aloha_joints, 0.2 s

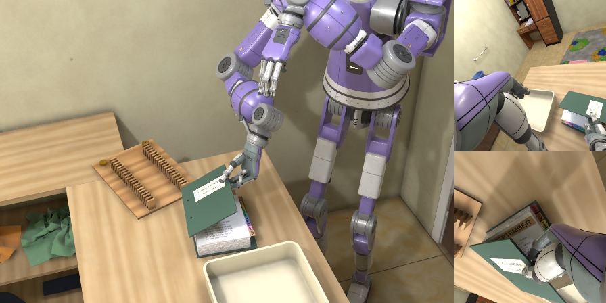R joints 46 34 -54 104 7 -79 -94, 537 -192 128, 89 -41 -22, -10 29 -95, 0, tips 16 40 124, 24 54 125, 7 53 125, -10 43 56. L joints 106 4 -57 91 51 -115 67, 480 -66 475, 0 0 -100, -100 0 0, 96, tips 15 12 123, 21 -106 124, 4 -106 125, -13 -107 122. Torso joints 511. Base. Camera 1766 554 1378, -67 -40 -62, -49 87 -4
[1.846, 0.064, -0.987, 1.586, 0.889, -2.011, 1.178, 1.00, 0.015, 0.012, 0.123, 0.021, -0.106, 0.124, 0.004, -0.106, 0.125, -0.013, -0.107, 0.122, 0.805, 0.585, -0.936, 1.813, 0.128, -1.374, -1.644, 0.00, 0.016, 0.040, 0.124, 0.024, 0.054, 0.125, 0.007, 0.053, 0.125, -0.010, 0.043, 0.056, 0.511, 0.000, 0.000, 0.000]

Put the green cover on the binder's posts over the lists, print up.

[1.846, 0.063, -0.987, 1.586, 0.889, -2.011, 1.178, 1.00, 0.015, 0.012, 0.123, 0.021, -0.106, 0.124, 0.004, -0.106, 0.125, -0.013, -0.107, 0.122, 0.773, 0.510, -1.036, 1.753, -0.126, -1.376, -1.572, 0.00, 0.018, 0.061, 0.115, 0.022, 0.045, 0.122, 0.005, 0.043, 0.119, -0.010, 0.043, 0.056, 0.511, 0.000, 0.000, 0.000]
